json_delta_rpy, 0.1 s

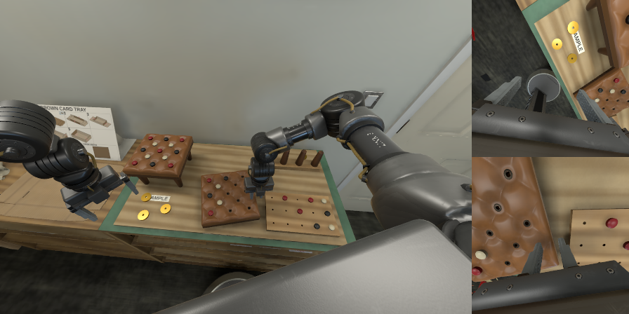R 436 -203 93, 0 0 -100, -15 -99 0, 32. L 440 271 283, 0 0 -100, 48 -88 0, 110. Base. Head -16 49. Camera 126 -21 748, 63 -18 -75, -27 -96 0

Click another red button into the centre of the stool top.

{"right": {"position": {"x": -3.9, "y": -23.0, "z": -1.2}}}
